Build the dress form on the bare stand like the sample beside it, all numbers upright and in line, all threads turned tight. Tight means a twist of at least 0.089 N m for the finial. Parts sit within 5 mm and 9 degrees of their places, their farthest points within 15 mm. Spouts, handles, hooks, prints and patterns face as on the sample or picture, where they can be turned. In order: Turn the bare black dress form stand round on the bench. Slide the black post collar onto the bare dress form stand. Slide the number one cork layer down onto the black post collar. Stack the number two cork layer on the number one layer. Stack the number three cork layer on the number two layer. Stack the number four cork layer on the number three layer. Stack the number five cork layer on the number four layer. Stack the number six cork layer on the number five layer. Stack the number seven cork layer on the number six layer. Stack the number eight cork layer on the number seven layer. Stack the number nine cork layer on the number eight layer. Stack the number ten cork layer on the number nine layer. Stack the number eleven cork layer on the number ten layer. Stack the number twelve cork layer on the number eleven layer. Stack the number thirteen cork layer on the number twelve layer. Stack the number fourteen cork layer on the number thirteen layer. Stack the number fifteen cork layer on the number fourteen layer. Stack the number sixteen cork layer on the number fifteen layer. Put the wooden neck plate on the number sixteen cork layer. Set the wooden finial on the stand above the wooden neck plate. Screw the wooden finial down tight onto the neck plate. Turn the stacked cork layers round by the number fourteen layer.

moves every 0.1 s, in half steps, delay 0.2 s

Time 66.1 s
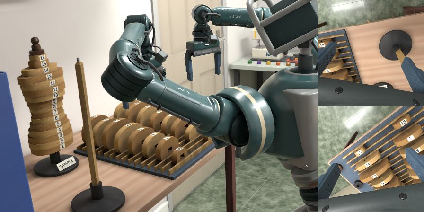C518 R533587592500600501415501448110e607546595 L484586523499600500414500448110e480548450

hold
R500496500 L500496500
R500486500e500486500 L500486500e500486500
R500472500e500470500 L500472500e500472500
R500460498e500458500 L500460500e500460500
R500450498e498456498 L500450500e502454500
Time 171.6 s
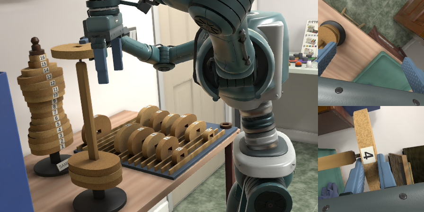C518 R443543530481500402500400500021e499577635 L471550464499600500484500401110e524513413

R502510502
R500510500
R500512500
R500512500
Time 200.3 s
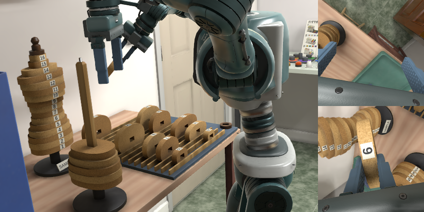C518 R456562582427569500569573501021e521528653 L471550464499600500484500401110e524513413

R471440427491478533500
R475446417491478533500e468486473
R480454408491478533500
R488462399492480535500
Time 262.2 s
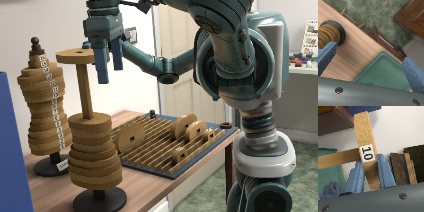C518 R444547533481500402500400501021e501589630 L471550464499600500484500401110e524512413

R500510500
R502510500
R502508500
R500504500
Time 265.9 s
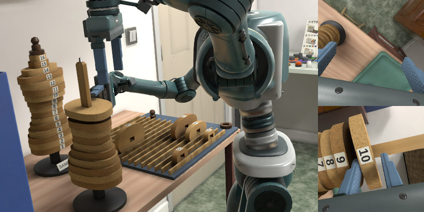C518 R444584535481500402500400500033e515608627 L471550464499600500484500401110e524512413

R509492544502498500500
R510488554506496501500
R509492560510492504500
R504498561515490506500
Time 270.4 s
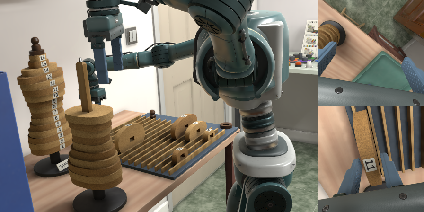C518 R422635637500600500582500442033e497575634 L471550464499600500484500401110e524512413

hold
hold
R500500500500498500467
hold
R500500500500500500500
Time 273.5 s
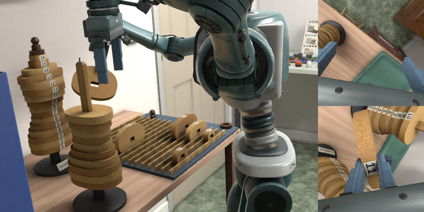C518 R439567582479567429525433430021e509571648 L471550464499600500484500401110e524512413

R493404442465524501500
R493404442465524501500
R496412439467522501500
R500422433467520501500
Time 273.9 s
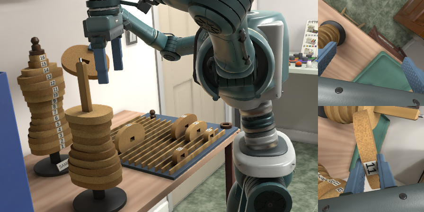C518 R439550572468551420516420443021e506569646 L471550464499600500484500401110e524512413

R508444424466516499500e488504488
R513460417464514498500
R521484408464512496500
R526502403464510496500
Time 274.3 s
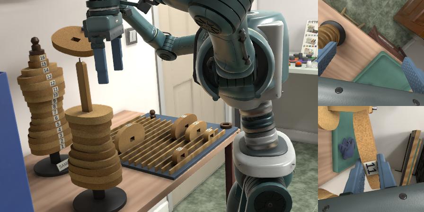C518 R440534555457529415508407464021e503569643 L471550464499600500484500401110e524513413

R527520409464510494500
R524526425466510495500
R519530446472508496500
R512530463480506497500
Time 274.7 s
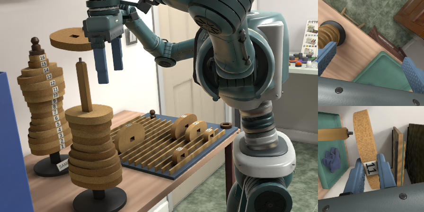C518 R445536538452511413503401485021e501578637 L471550464499600500484500401110e524512413

R505524481486506498500
R501518494
R500508500496502501500
hold
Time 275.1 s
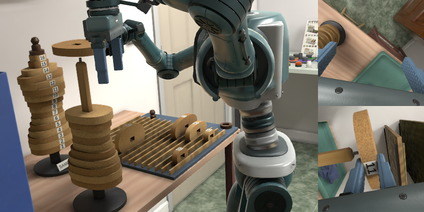C518 R447542531448501415500400499021e502587633 L471550464499600500484500401110e524513413

R500500500500500500500
hold
hold
hold
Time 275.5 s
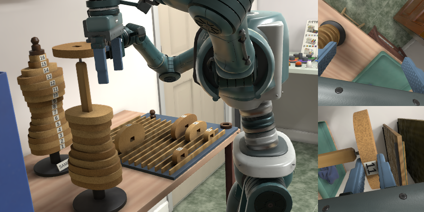C518 R447542532448500415500400500021e503588633 L471550464499600500484500401110e524513413

R502504500500498500500
R504508503
R504510503498496500500
R502510502
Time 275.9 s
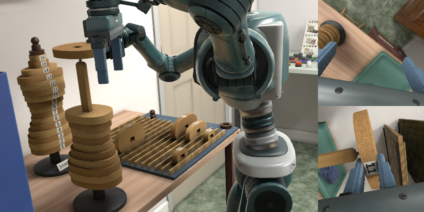C518 R448543532449501414500400499021e503588634 L471550464499600500484500401110e524513413

R500510500
R500512500
R502510500
R500510500
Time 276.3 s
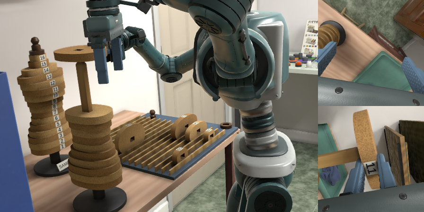C518 R448546532450500414500400500021e504589634 L471550464499600500484500401110e524513413

R500510500
R500512500
R500510500
R500510500
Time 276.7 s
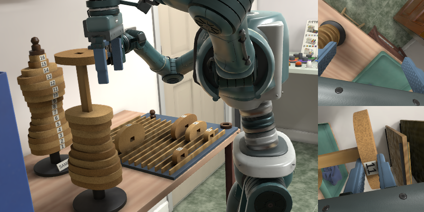C518 R448548532450500414500400500021e506590635 L471550464499600500484500401110e524513413

R500510500
R500510500
hold
R500502500
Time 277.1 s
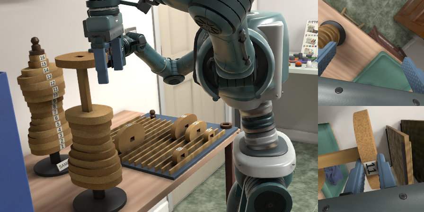C518 R448550532450500414500400500021e507592635 L471550464499600500484500401110e524513413

hold
hold
R502512500
R502528500
R502556500
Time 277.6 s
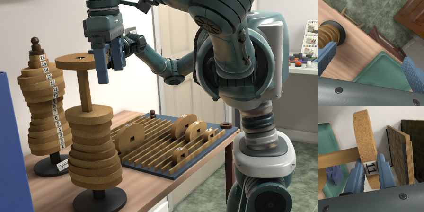C518 R448551532450500414500400500021e507592635 L471550464499600500484500401110e524513413

R502578500502498500500
R502588500e536522514
R502584498e533518511
R502572498
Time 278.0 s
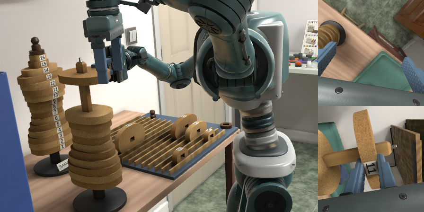C518 R448565532450500413500400499021e513597637 L471550464499600500484500401110e524512413

R502554498
R502534498
R502520498
R502508498
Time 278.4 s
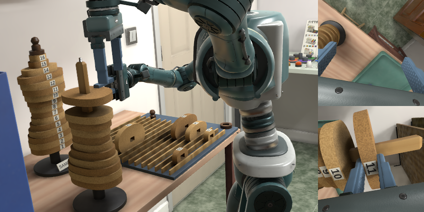C518 R448577532450500414500400499021e518600638 L471550464499600500484500401110e524512413

hold
hold
R502500498500498500512
hold
hold
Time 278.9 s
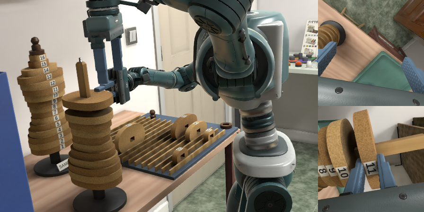C518 R448579532450500413500400499024e518600638 L471550464499600500484500401110e524512413

hold
hold
hold
R503498505
R506498511
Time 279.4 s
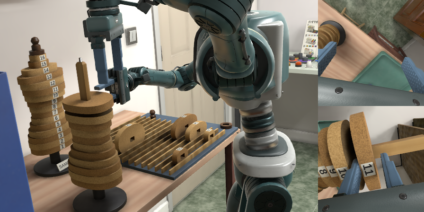C518 R448579532450500413500400499033e518600639 L471550464499600500484500401110e524512413

R513498520
R520496529
R526492541502498502500
R529486547506496501500
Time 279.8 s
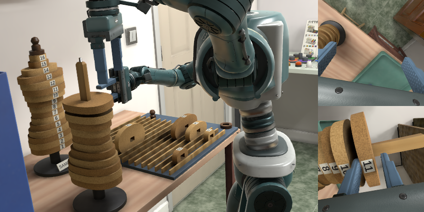C518 R450579536450501413500400499033e521598643 L471550464499600500484500401110e524512413

R525492548510492500500
R519498546516488501500e521442544
R512510542522482499500e516464527
R508522538526478500500e510486512
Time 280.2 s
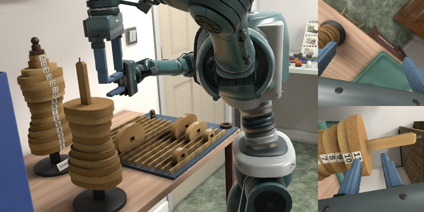C518 R455577547456509411502401490033e526586653 L471550464499600500484500401110e524512413

R505536535528474500500
R501546535530474501500
R501550535532474501500
R498550536532474501500
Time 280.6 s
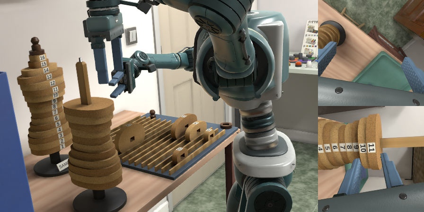C518 R456585554472528408506405470033e527584655 L471550464499600500484500401110e524512413

R498548536533474499500
R499544534533476499500
R499536532533476499500
R501530531532476501500
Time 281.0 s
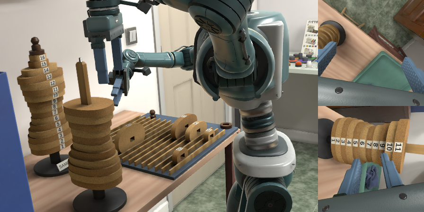C518 R455594561486546412513413452033e523582653 L471550464499600500484500401110e524512413

R502526527532474501500
R500522526532474501500
R500518524531474499500
R500518526531476499500
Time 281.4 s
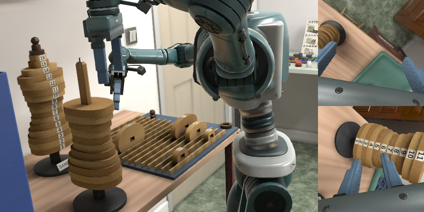C518 R455600567502567426525428435033e516578651 L471550464499600500484500401110e524512413

R500518526532476501500
R500518528532474501500
R499518532532474501500
R500520538533474499500
